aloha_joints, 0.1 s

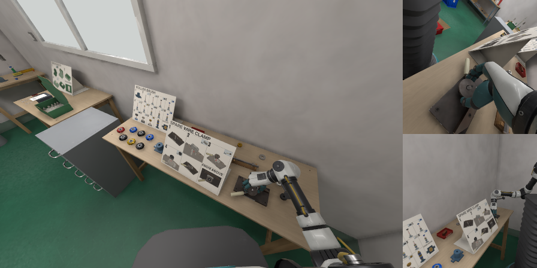R joints 0 32 96 70 -87 -73, 350 -293 44, -5 4 -100, 21 98 3, 49, tips 14 12 124, 24 76 125, 6 76 125, -10 43 56, -22 41 51. Torso joints 440. Base. Camera 72 -9 766, 71 -4 -71, -6 -100 0
[0.006, 0.554, 1.675, 1.214, -1.521, -1.268, 0.51, 0.014, 0.012, 0.124, 0.024, 0.076, 0.125, 0.006, 0.076, 0.125, -0.010, 0.043, 0.056, -0.022, 0.041, 0.051, 0.440, 0.000, 0.000, 0.000]

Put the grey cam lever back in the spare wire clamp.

[-0.002, 0.569, 1.701, 1.228, -1.523, -1.247, 0.67, 0.014, 0.003, 0.124, 0.024, 0.088, 0.125, 0.006, 0.088, 0.125, -0.010, 0.042, 0.058, -0.022, 0.040, 0.052, 0.440, 0.000, 0.000, 0.000]
